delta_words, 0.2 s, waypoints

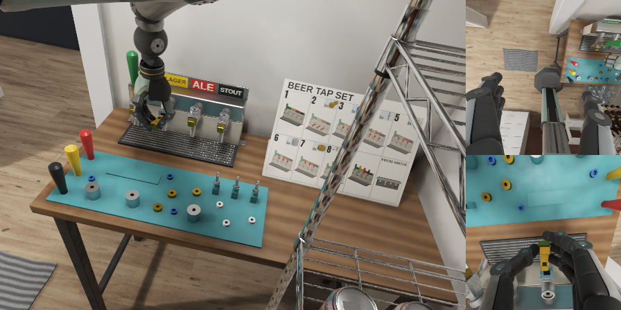R -154 528 708, 0 100 -1, -98 0 18, 15, tips 0 -15 144, 23 8 144, 0 17 147, -23 14 146. L -573 128 760, 0 100 0, 98 0 -17, 126, tips 0 76 145, 23 -74 147, 0 -74 147, -23 -74 147. Base. Camera 671, 8 66 75, 99 -12 0

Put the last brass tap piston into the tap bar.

R right 1 down 1 away 3 ccw 1 close 15t500506498i500501500m500490497r500496499 L right 0 B500500500
